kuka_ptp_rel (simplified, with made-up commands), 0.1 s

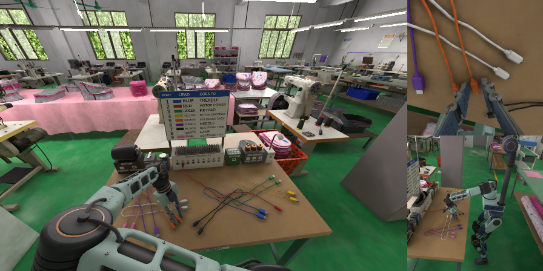R joints -79 71 -64 101 56 72 126, 375 218 24, -23 -25 -94, 74 -67 0, 27. Torso joints 366. Base. Head -6 32. Camera 8 126 724, 84 -9 -53, -10 -99 0

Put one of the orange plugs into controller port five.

PTP_REL {A1 -0.08, A2 -0.16, A3 -0.11, A4 0.04, A5 -0.14, A6 0.10, A7 0.05}
